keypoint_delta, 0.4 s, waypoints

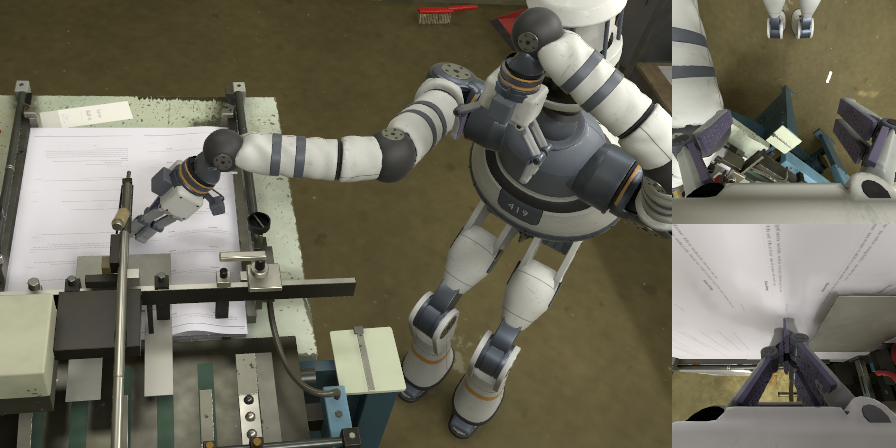R -209 1024 914, -61 78 -10, 16 0 -99, 0. L 354 795 932, 0 100 0, 81 0 -59, 120. Camera 1863, 9 72 68, 99 -13 0

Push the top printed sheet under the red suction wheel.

R501503496501502504502502495 L500500500
